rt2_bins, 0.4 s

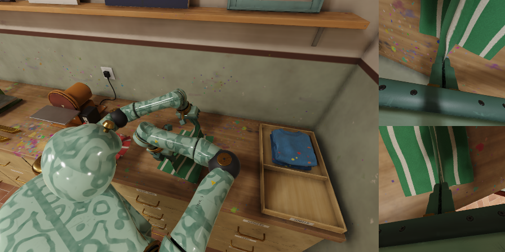R 438 33 102, 35 -19 -92, 26 -92 28, 2. L 692 92 101, 40 -24 -89, -23 91 -35, 2. Base. Camera 119 -319 738, 57 45 -68, 61 -79 -1

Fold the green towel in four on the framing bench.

0 123 146 102 122 126 128 253 125 143 104 127 132 125 251 128 128 128
